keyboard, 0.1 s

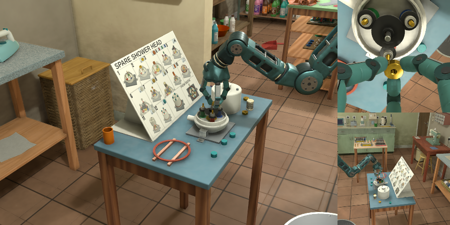R 155 627 1213, 0 100 0, 88 0 -48, 19, tips 0 -17 152, 16 9 152, -16 9 152. Base. Camera 766, -1 48 88, 100 2 0

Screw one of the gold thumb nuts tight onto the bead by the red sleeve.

> a2 f3 q1 x15
